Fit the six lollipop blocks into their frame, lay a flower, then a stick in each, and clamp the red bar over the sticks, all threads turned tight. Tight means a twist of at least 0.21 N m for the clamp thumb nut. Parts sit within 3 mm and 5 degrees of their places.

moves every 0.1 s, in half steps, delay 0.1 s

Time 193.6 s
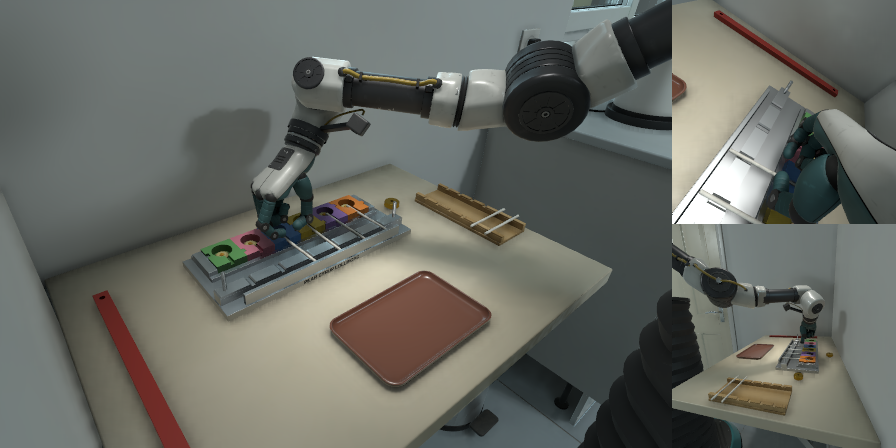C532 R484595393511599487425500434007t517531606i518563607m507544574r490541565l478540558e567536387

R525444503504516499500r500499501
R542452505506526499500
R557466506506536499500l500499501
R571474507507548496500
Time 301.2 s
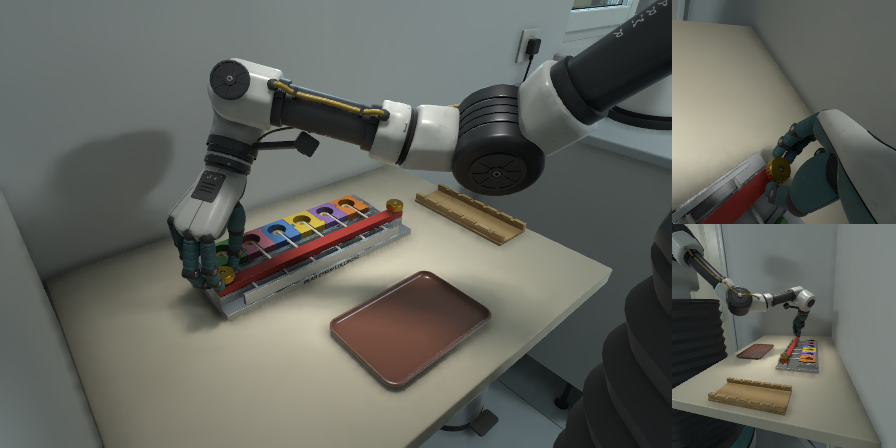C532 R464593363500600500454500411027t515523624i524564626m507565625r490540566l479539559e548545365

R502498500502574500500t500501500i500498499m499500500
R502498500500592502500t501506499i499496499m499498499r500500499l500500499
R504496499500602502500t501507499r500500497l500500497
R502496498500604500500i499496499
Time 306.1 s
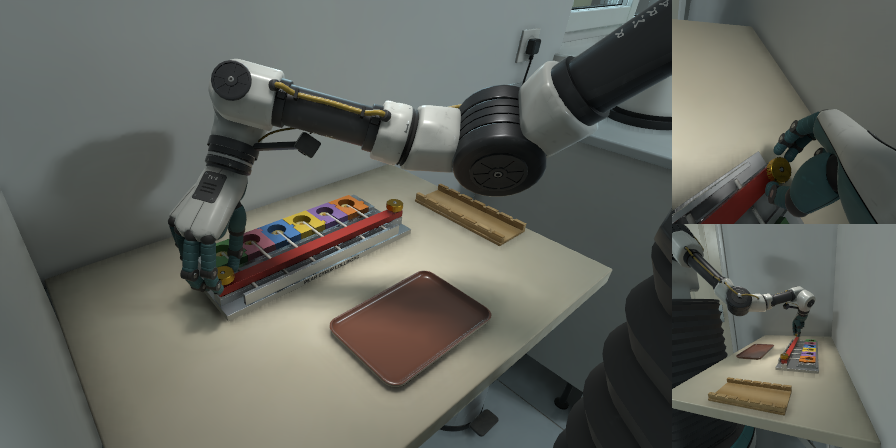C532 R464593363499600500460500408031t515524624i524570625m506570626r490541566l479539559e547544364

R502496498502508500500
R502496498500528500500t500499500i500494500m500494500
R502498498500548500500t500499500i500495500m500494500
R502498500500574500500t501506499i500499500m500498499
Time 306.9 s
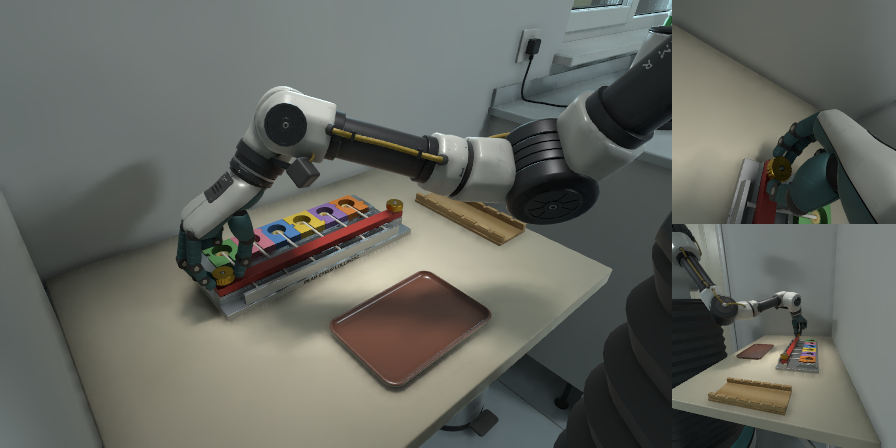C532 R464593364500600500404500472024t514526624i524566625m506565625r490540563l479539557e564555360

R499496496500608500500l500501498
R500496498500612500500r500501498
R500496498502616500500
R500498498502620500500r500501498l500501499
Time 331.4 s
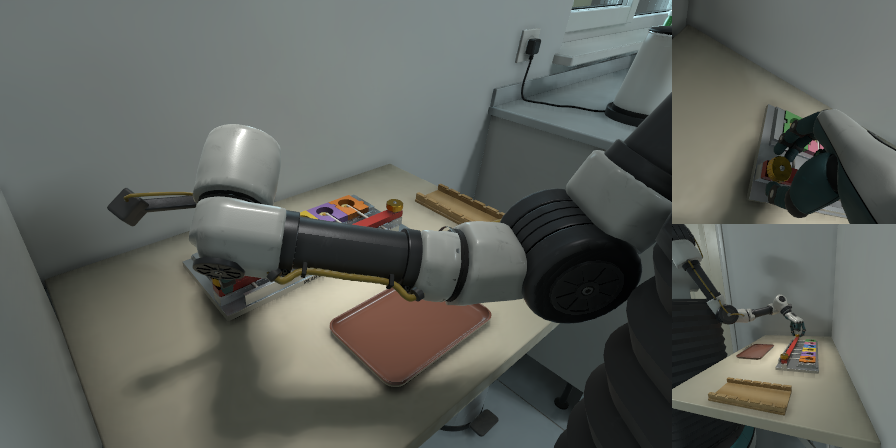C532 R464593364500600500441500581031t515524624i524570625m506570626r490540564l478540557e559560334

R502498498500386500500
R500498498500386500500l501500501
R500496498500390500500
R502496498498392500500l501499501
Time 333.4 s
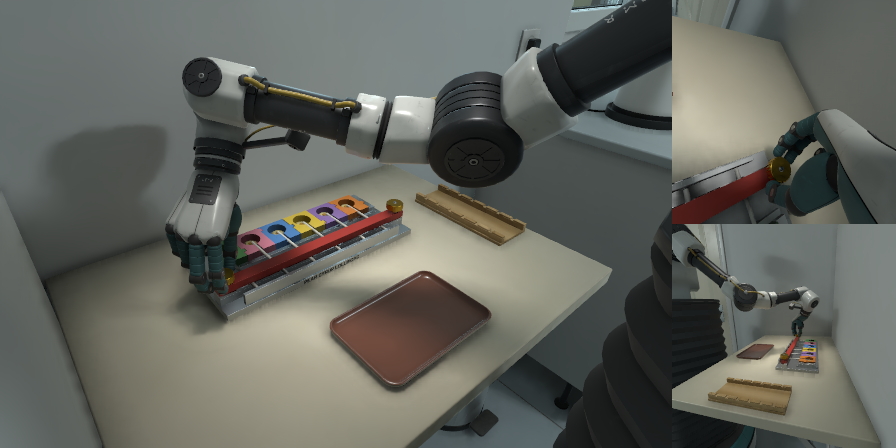C532 R464594364500600500481500402025t515525624i523566626m506565626r490540566l479539560e539540362

R504496497500522500500i500499500m500494500
R502496498500538500500t500504499i500498499m500498499
R502498502502566500500t501512498i499496499m500497498r500501499l500501498
R502498502502590502500t502518496i499493498m500494496r500500497l501500497
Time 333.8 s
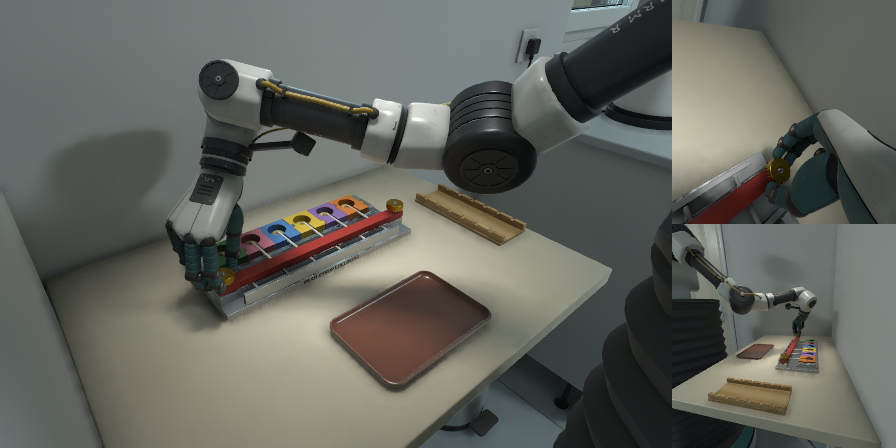C532 R463594364500600500455501410024t514525624i524564625m506563626r490540565l479539559e547545364

R504496499500602502500i499492498m500493497l501500497
R504496497498604502500t503517495i499491497m500491496r500500497l501501497
R503498495500606500500r500500497l501501497
R503496495500608500500r500500497
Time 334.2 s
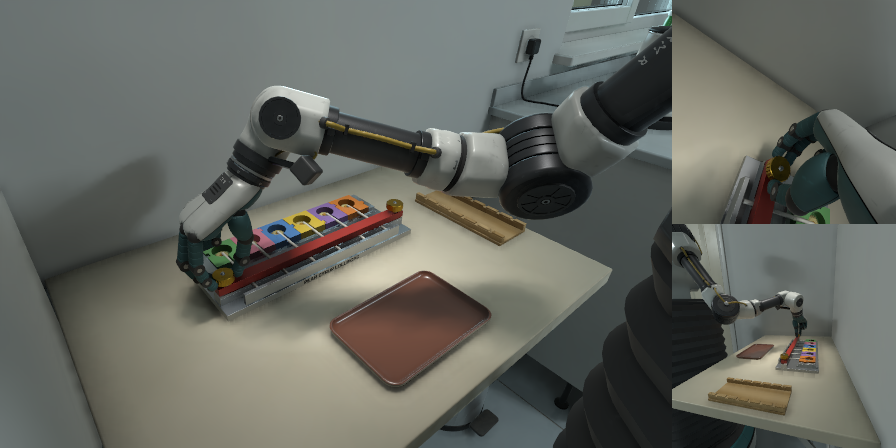C532 R464594364500600500407500463022t514527624i524564625m506564625r490540562l479540555e563554362

R503496495500612502500t504516496r500500497l500500498
R501496496500612502500
R501496496502612500500t505516496r500501497l500500498
R501496496502614500500
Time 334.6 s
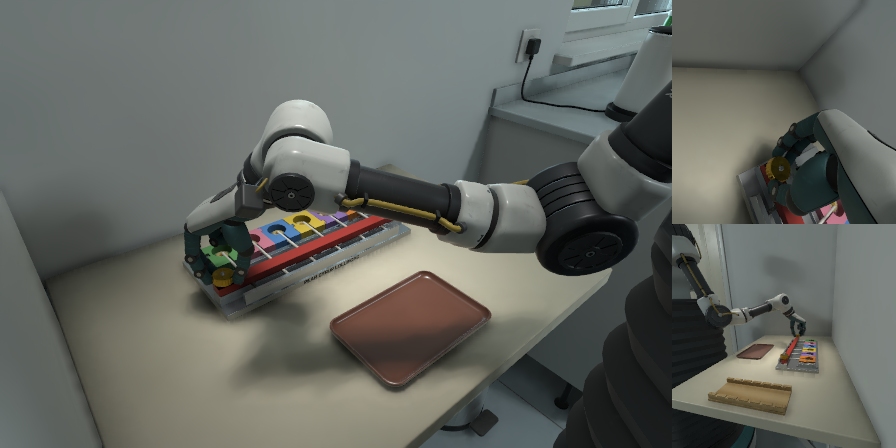C532 R464594364500600499408500540022t514527624i524564625m506564625r490540558l479540553e564561344

R501496496502616500500
R501496496500618500500i498491497r500501499l500501499
R501496496500618498500
R499496494502616498500
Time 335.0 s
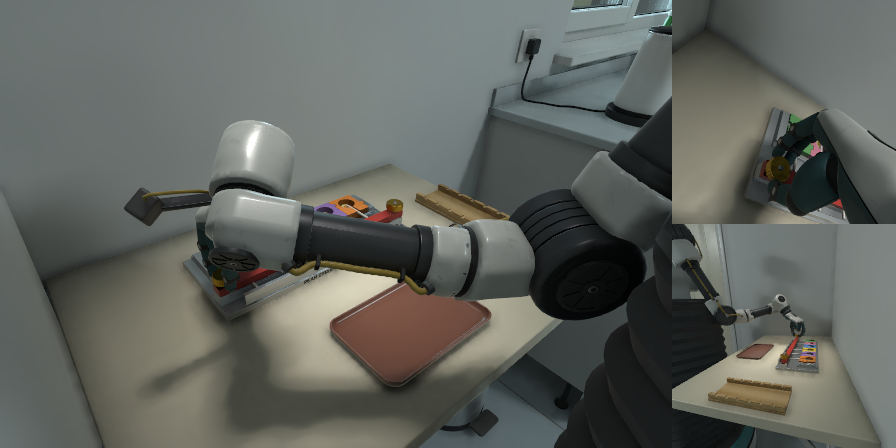C532 R464594364499600499466501594022t513527624i524564625m506563625r490541557l478541552e552558329

R499496494502618498500t507517496r499501499l500501499
R499496496500618500500
R501496496500610498500
R505494495500592498500
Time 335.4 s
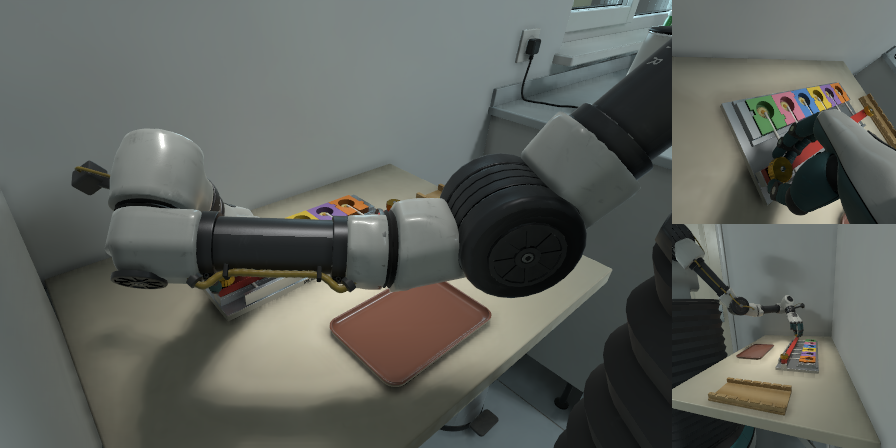C532 R464594364499600500544500590022t514527624i524563625m507565625r490542556l478542551e532544327

R505494495500568498500
R505494495500536498500
Rt509517495i498493498m499488495r500501500
hold
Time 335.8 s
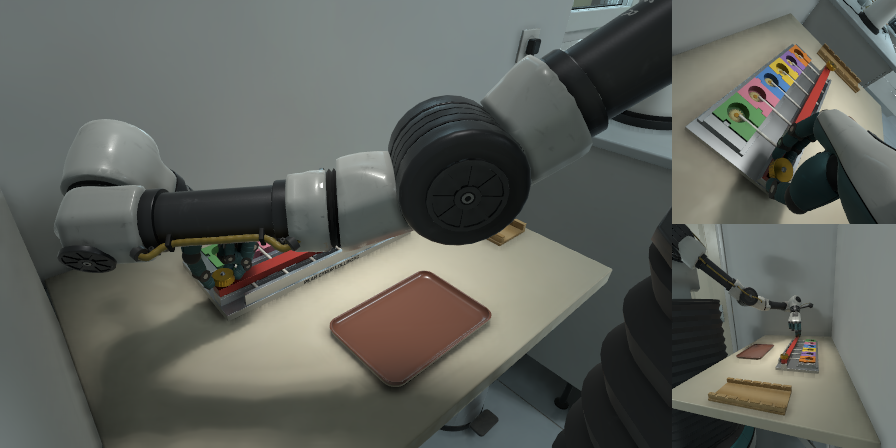C532 R463594364499600501569500572021t517528624i524562625m507565626r490542556l478542551e525536328

Rt503515495
R507496492500498498500t501508498i499496499m499493498
R505496495500496498500t499501500i500499500m500499500
R505496493500482500500t499498500i500502500m500502500r500499500
R505496493498458500500t499496500i500504500m500504500
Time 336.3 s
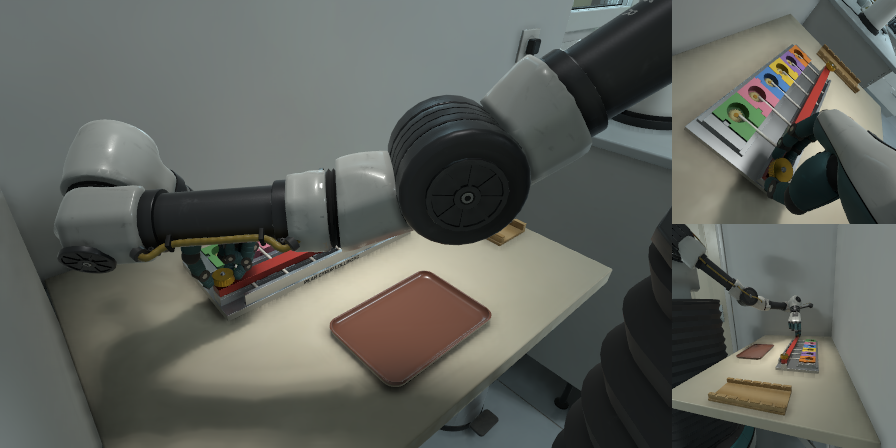C532 R464594364500600501567499574023t518527624i524563625m507566626r490543556l478542551e526538328

R503498495498428500500t499495500i500507500m500506500r500499502l500499501
R502498498500400498500t498496500i499507500m500505500r500500504l500498504
R502498498502384500500t498498500r500499504l500499503
R502498498502376500500t498500500i500501500m500501499r500499506l501499505
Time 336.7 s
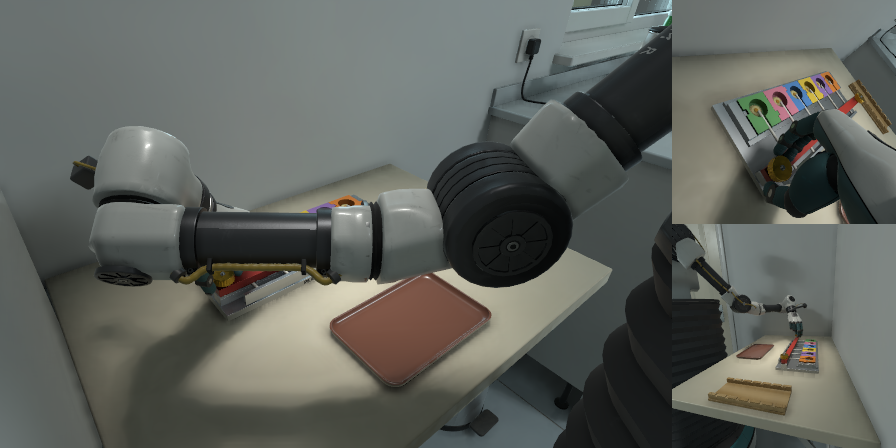C532 R464594364500600500519500598034t517522624i524571625m507572626r490541559l478540553e541551327

R504496499502376500500
R502496500502378502500r500500504l500500503
R502496498500376502500r500500502l500500502
R502496498500380502500r500500502l500500502
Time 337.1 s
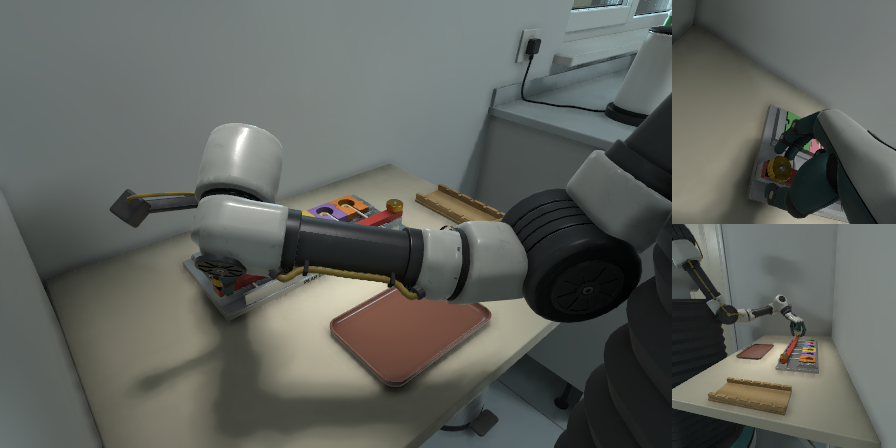C532 R464594364500600500436500577034t515522624i524571625m507572625r490540564l478540557e560560335

R502494498500390500500
R502496498500406500500
R500494498498430500500l501499501
R500496498498464500500
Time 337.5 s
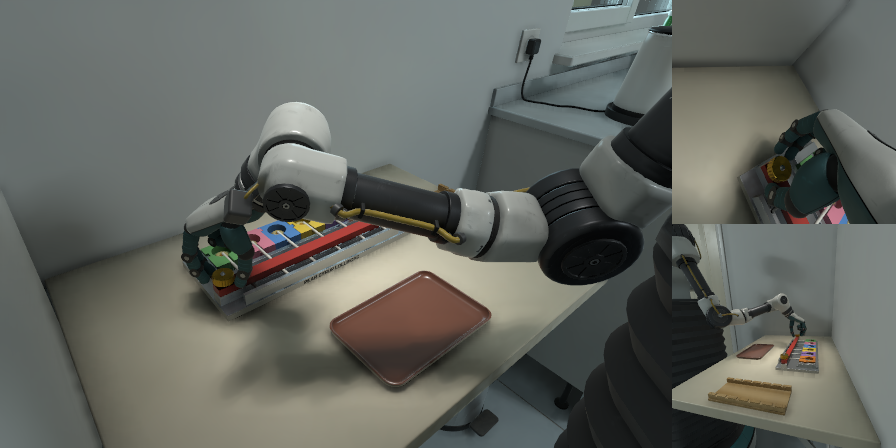C532 R464594364500600501401500516034t515522624i524571625m507572625r490540566l478540559e566559350

hold
hold
hold
Rt500505500i500496500m500496500
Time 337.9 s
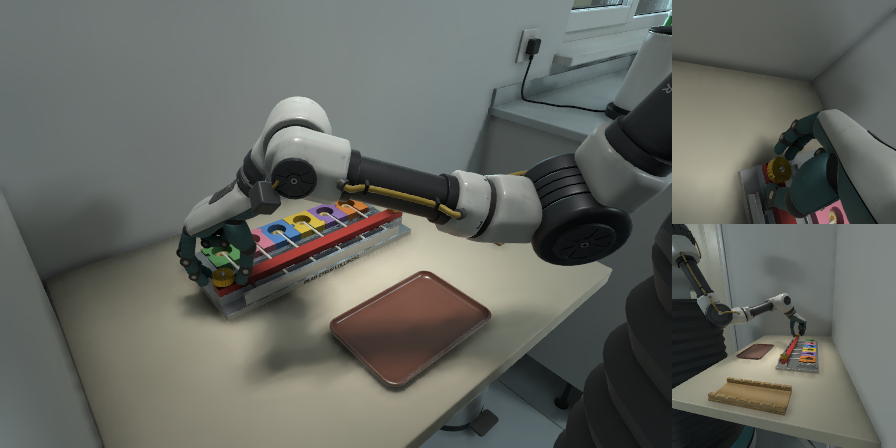C532 R464593363500600500400500506034t515522624i524571625m507572625r490540566l479539560e566559352

hold
R502498500t500505500i500496500m500496500
Rt500499500i500496500m500496500
Rt500499500i500496501m500496501
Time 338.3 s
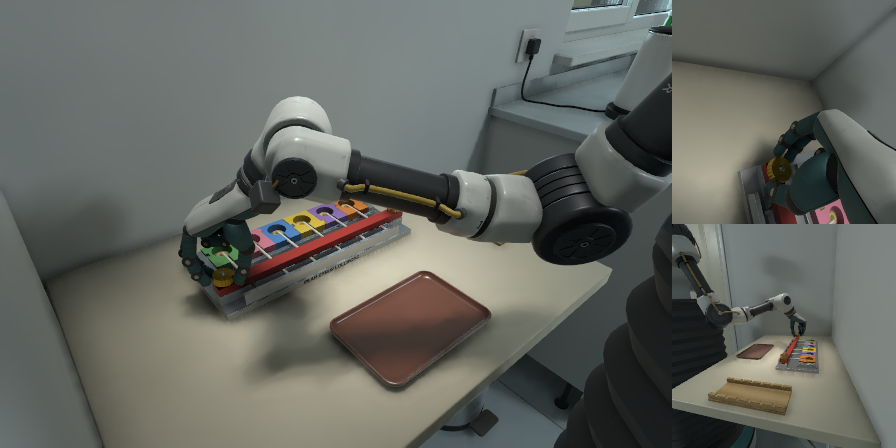C532 R464594364500600500400500506026t515526625i524567625m507568625r490540566l479539560e566559352

Ri499500500m500496500
Rt500509498i499496499m500497499l500500499
Rt502521494i498491497m499493496r500500497l500500498
Rt503531489i498486495m499488494l501500497
Rt503530489i498486495m499487494r500500497
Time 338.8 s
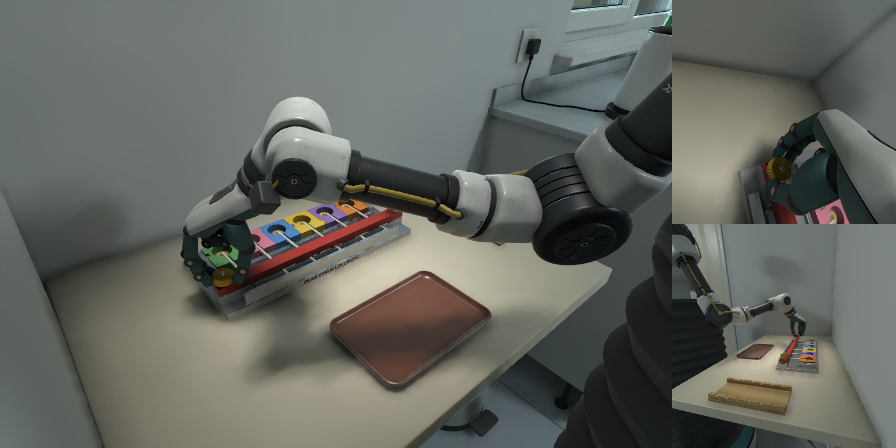C532 R464594364500600500400500506022t515528624i523564625m506565624r490540564l479539558e566559352

Ri498485495m500486494r500500497l501501497
Rt504529489r500500497
Rr500500497l500500498
Rr500500497l500500498
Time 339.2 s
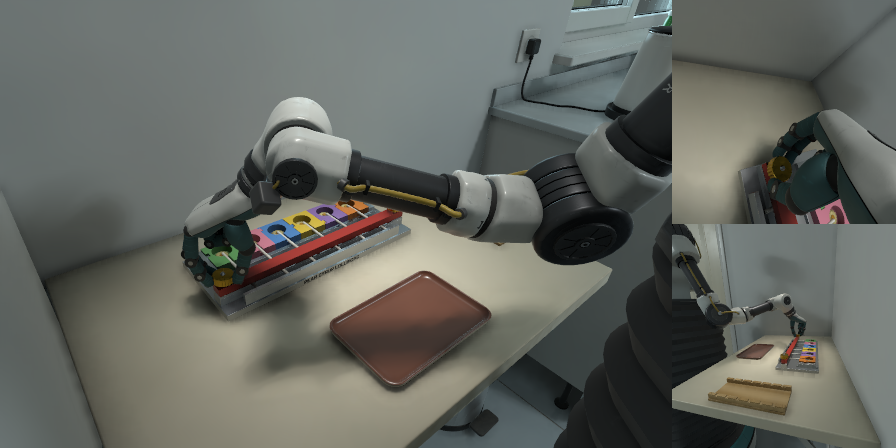C532 R464594364500600500400500506021t515528624i524564625m507565624r490540560l479540555e566559352

R500496498
R500496498500504500500r500501497l500501498
R500496498500512500500
R500496498500524502500
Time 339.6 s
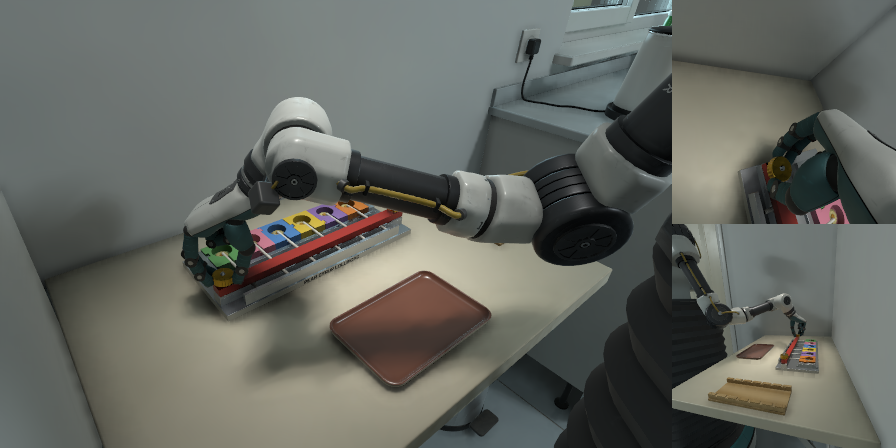C532 R464594364500600500400500510021t514528624i524564625m507565624r490541557l479540552e566559351

R500496498500534502500m499487495r499501499l500501499
R500496500500538500500
R500496500502532500500
R500496500502520500500t509530489m499485494r500502499l500501499
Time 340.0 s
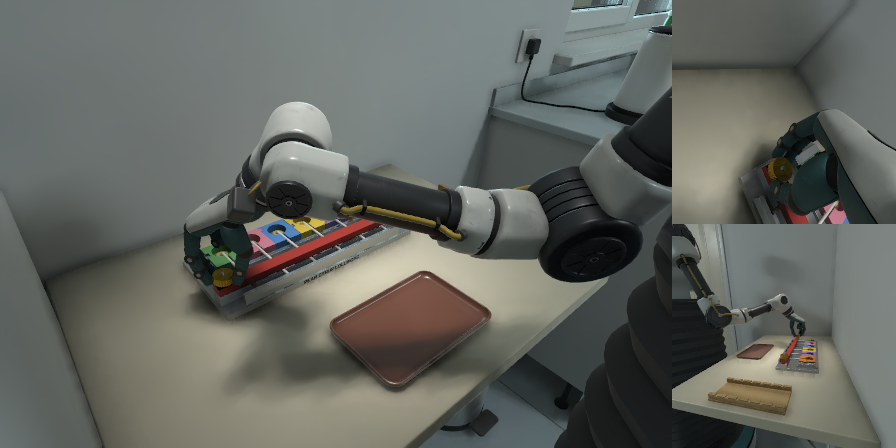C532 R464594363500600500405500532021t510528624i524563625m507565625r490542556l478541551e565561345

hold
Rt513530488
hold
R502496502500500500500t508519495i498492498m499491497
R502494500500496500500t500504500i500498500m500498500
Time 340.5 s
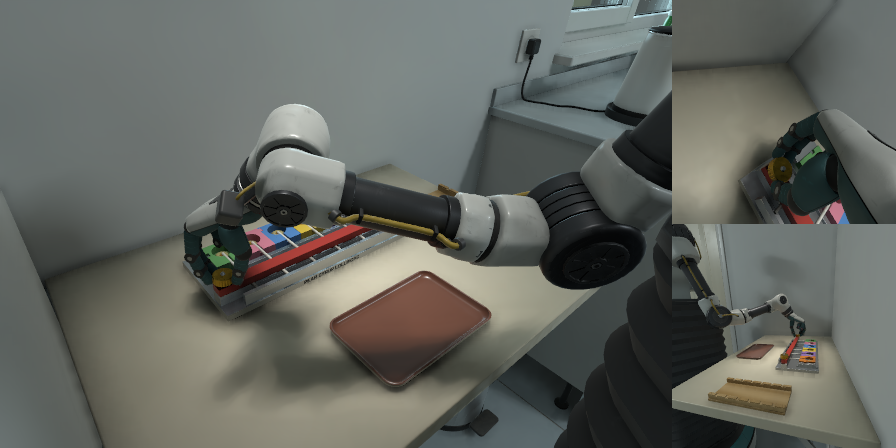C532 R464594363500600500406500535022t511528624i524563625m507565625r490543556l478542551e565561344

R500492500500490500500t498499500i500501500m500502500
R502486500500478500500t499497499i500503499m500504499
R502476500502464500500t500493499i500508499m500508499r500499501l500499501
R502466500502446500500t503491500i500511500m499508500r500499502l501497503
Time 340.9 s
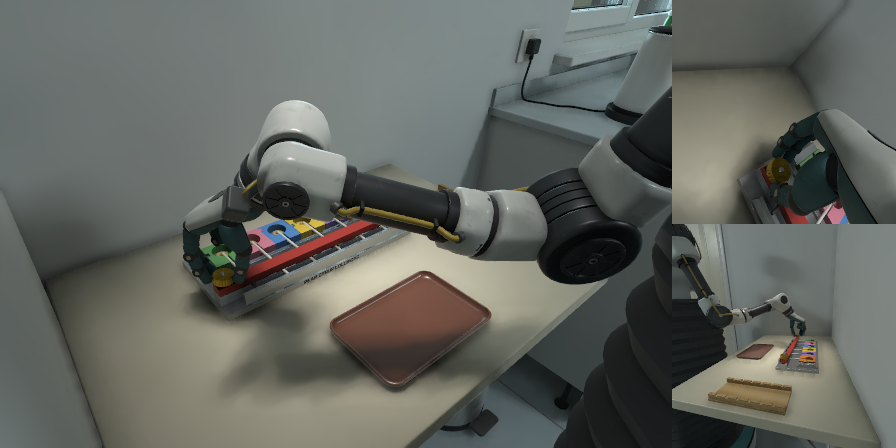C532 R464592364500600500403500524028t509525624i524566625m508569625r490543556l478542551e565560349

R504460499500434500500t504494501i500508501r500498506l500499504
R507462505500430500500t504498501r500499504l501498504
R512472510500424498500t503501500r500499507l501499506
R515484513500414498500r500499505l501499504
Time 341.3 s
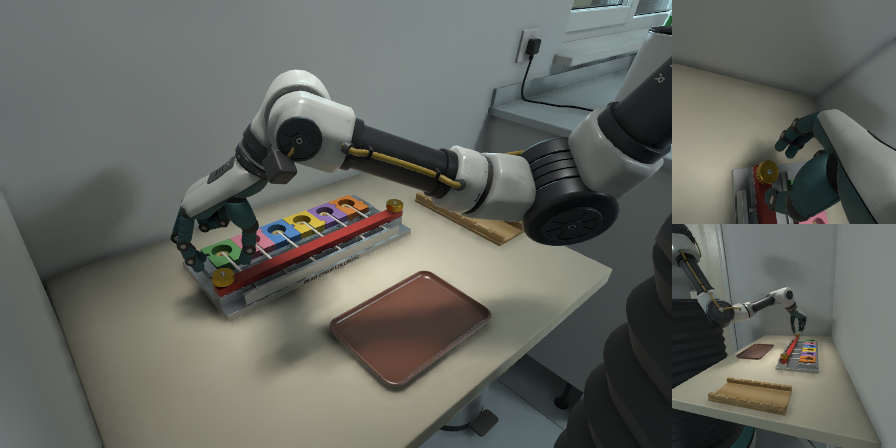C532 R465585365500600501402500478043t514518624i524575626m507575625r490541561l478539555e565554364

R517492515498402498500r500499503
R518496517498396500500r500500502l500500501
R518496517498396500500r500500501l500500501
R517496515500396500500
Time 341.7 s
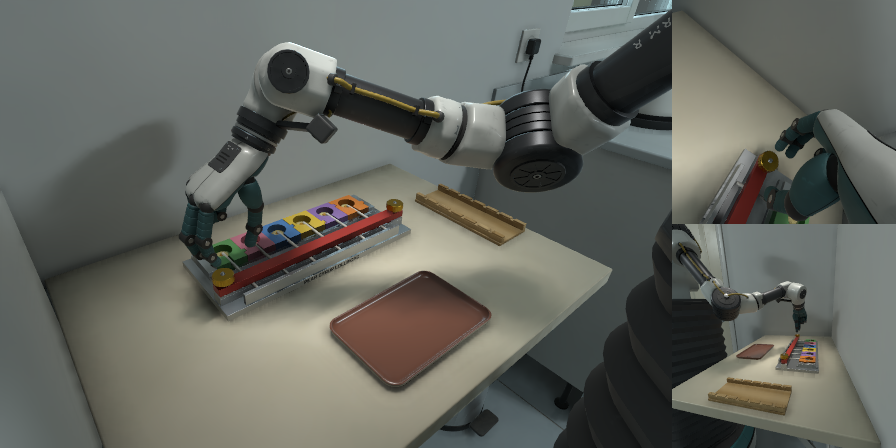C532 R468584368500600501438501422042t515519624i524575626m507575625r490540566l479539559e556544373

R517494513500402498500
R514494507498420498500
R511496506498444498500
R509498502500472498500
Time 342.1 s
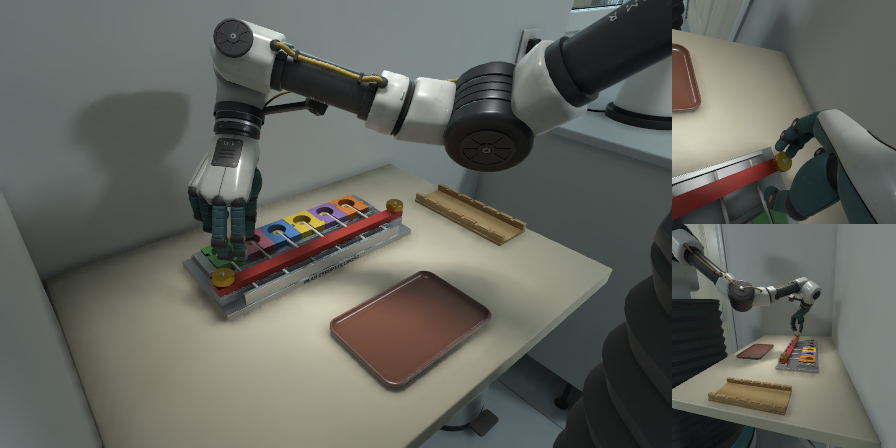C532 R470584371499600500496500400042t515519624i524575626m507575625r490540566l479539559e542538369

hold
R504496497
hold
B499500498
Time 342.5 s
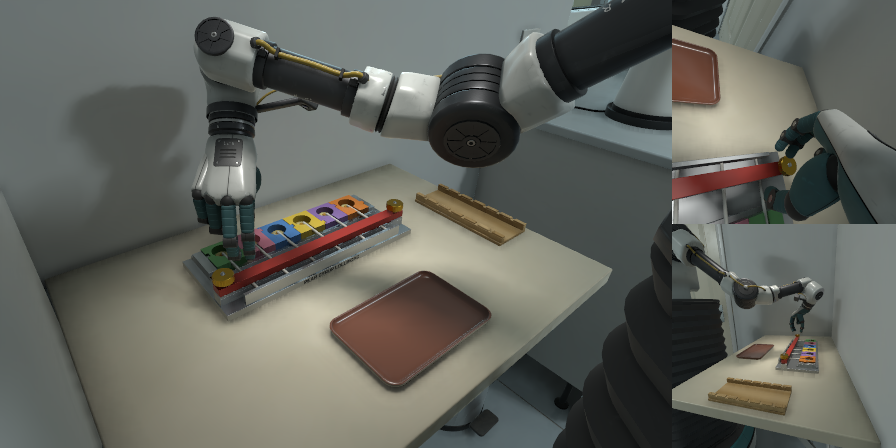C532 R471584371500600500503500400042t515519624i524575626m507575625r490540566l479539559e540537368

B497499487
B494497471
R506494501500500502500 B491495455
B488494442
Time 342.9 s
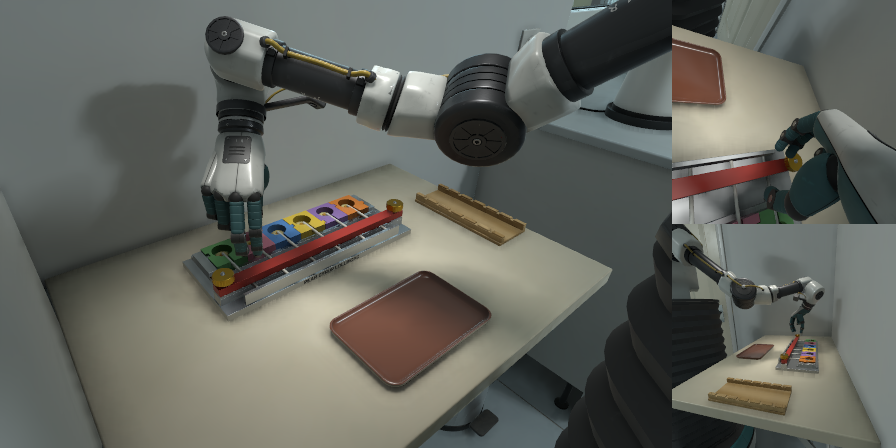C532 R477584378500600500498500400042t515519624i524575626m507575625r490540566l479539559e549537373

B486494433
B485493428
B485493430
B486494436
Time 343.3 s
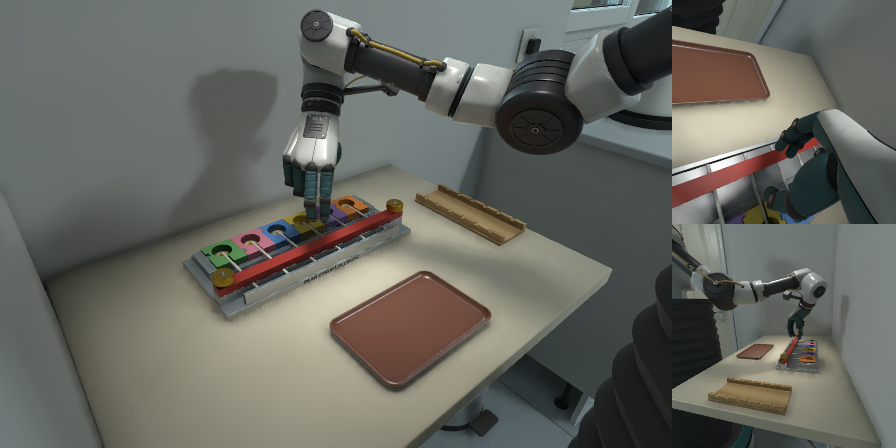C532 R504584402500600500479500402042t515519624i524575626m507575625r490540566l479539559e574537382

B488496447
B491496459
B495498476
hold
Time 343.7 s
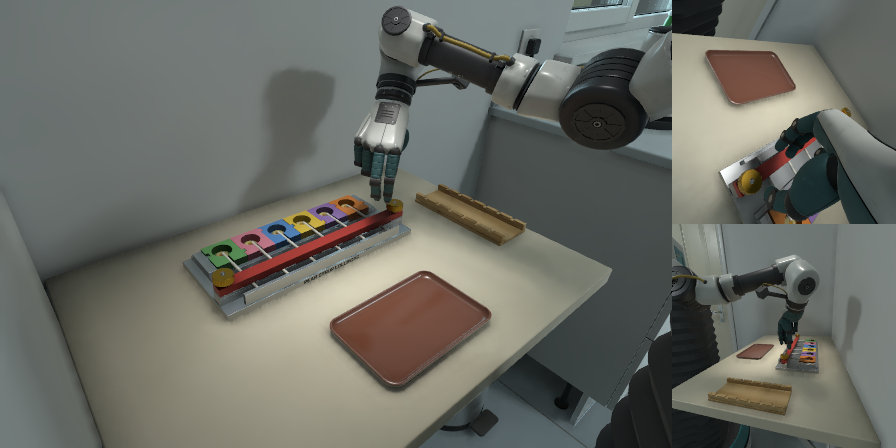C532 R527584414499600500465500406042t515519624i524575626m507575625r490540566l479539559e590537385

hold
hold
hold
hold
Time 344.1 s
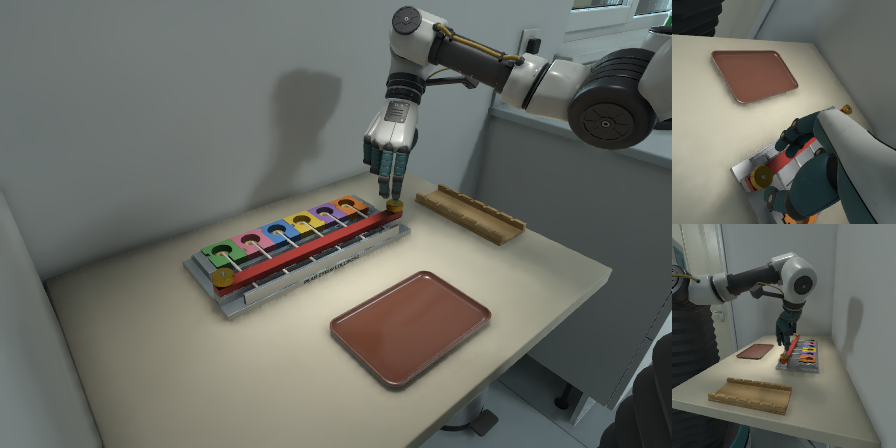C532 R527584415500600500465500406042t515519624i524575626m507575625r490540566l479539559e590537385

R503496498
hold
hold
hold
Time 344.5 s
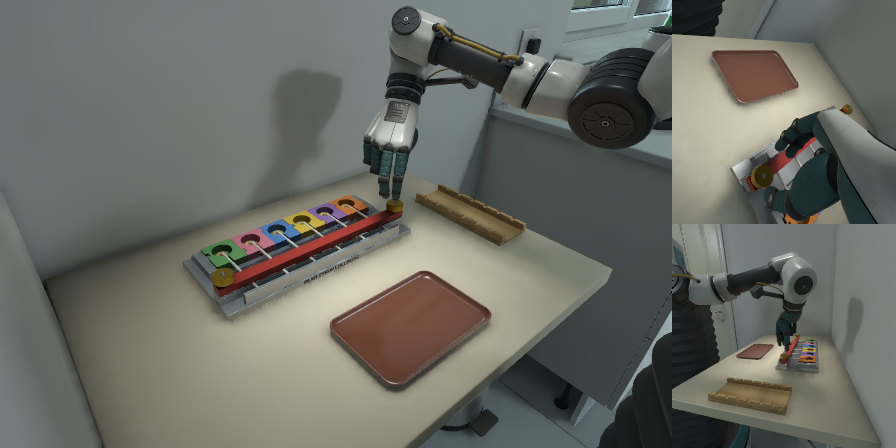C532 R527584415500600500465500406042t515519624i524575626m507575625r490540566l479539559e590537385

R504514499t500504500i499494500m500495500
R507532500
R507542500t500504500i500494500m500495500
R503536498t500504500i500494500m500495500
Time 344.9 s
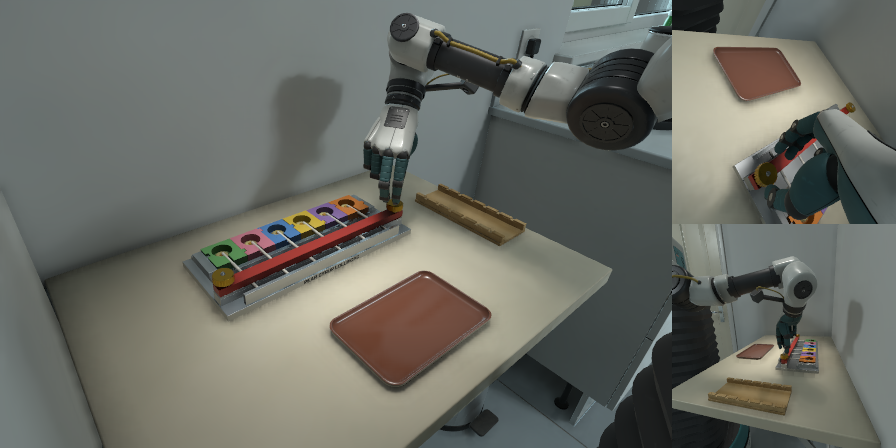C532 R528589415500600500465500406034t515522624i523570626m507571625r490540566l479539559e589538384

R503520498i500494500m500495500
R501504497500502500500t500503500i500494500m500495500
R501498497500516500500t500504500i500494500m500495500
R502496499500536500500t500499500i500499499m500495500
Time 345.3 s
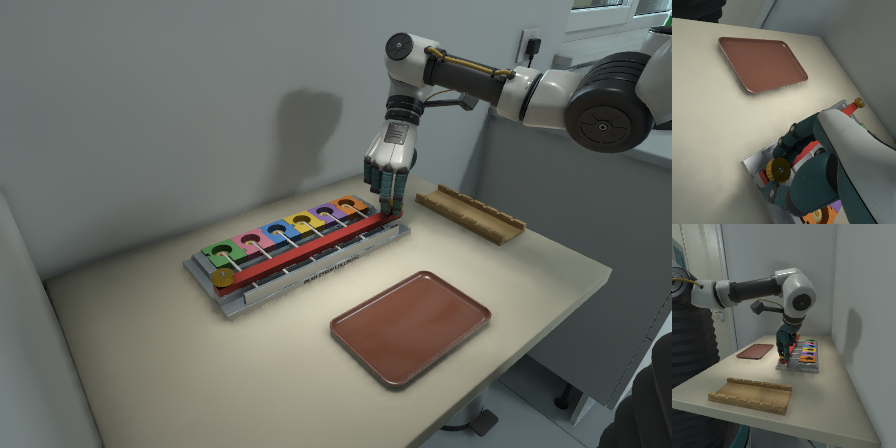C532 R528593415500600500463500407025t515524624i524564626m506565625r490540566l479539559e590539384

R502498499502568499500m500495500
R502496499500594500500t501507499i499494499m500498499
R502496499500604500500t501514497i499490498m499495497r500500497l501501498
R504496499501602502500t502520495i498489497m499492496
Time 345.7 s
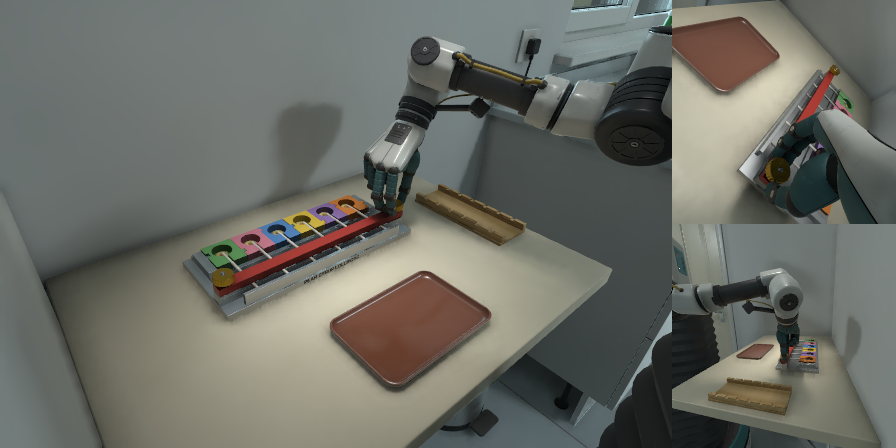C532 R528593415501600500423500437024t514525624i524563626m507564626r490540566l479539559e609545384

R502496499501602502500t503517496m499491496r500500497l501500497
R502496499501602502500t504516496i498490497r500500497l500500498
R499496498500600500500i498489497r500500497l500500498
R500496500500602500500r500500497l500500498
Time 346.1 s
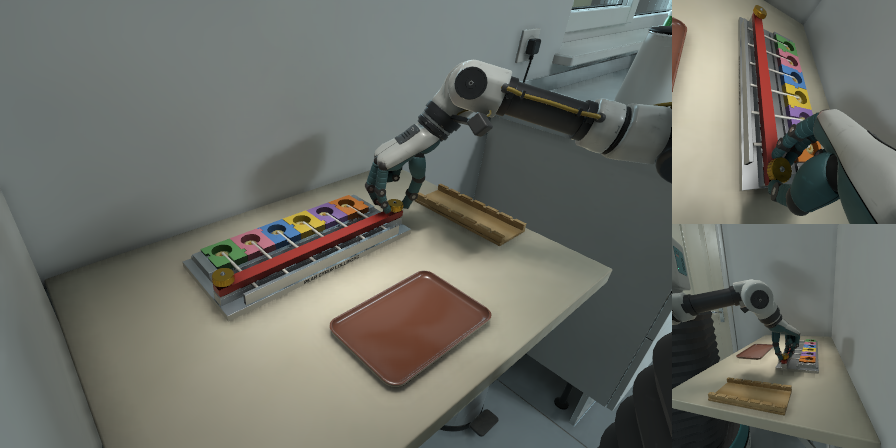C532 R528593416500600499400500503021t513527624i525563626m506564625r490540562l479539556e621552376

R502496499502604499500
R502496499502610499500r500501497l500501498
R502496499502614499500
R502496499502614499500r500501498l500501498
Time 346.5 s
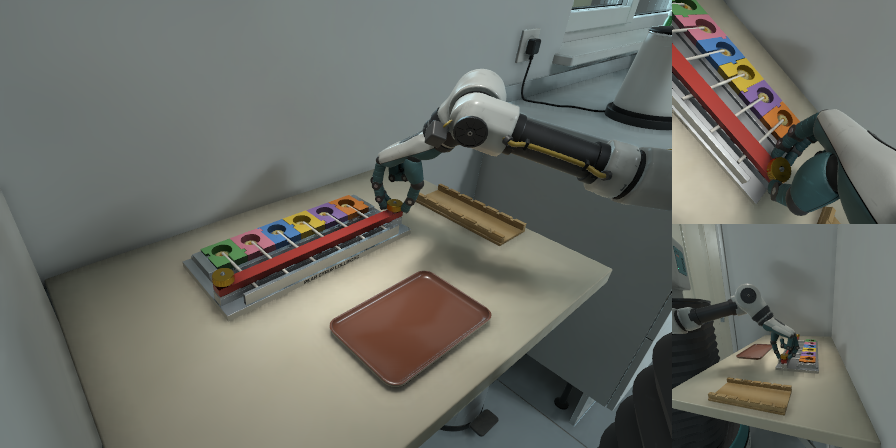C532 R528593416499600499429500570021t513527624i525563626m506564625r490541559l479540554e613560359

R502496496501614497500
R502496496501616497500t505516496i497489496r499501498l500501498
R502496496501618497500
R502496496501616497500
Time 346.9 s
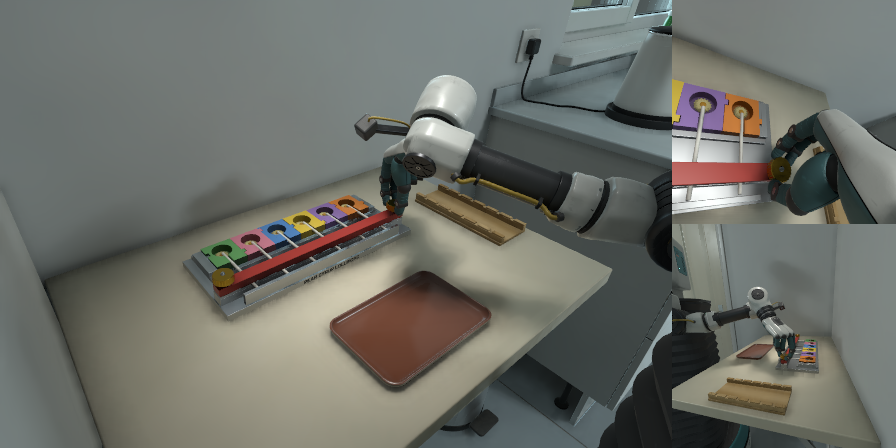C532 R528593416499600500502500600021t513527624i524563626m506564625r490542557l478541551e593559349

R502496496501610497500
R502496496499596498500
R502494496499574498500
R502494496500542500500
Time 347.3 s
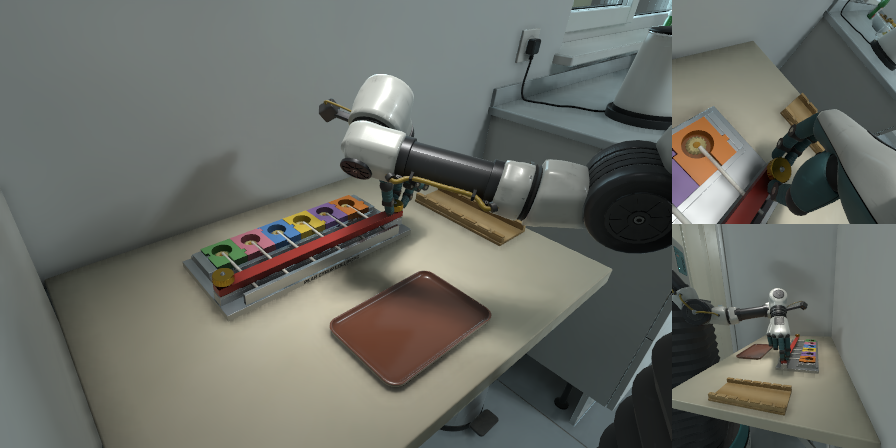C532 R528593416500600500568500574021t513527624i524563626m506564625r490542556l478542551e577551353

hold
hold
R501496494t506515496m500492497r500501500
R501496494499498498500t503507499i499495499m500496499
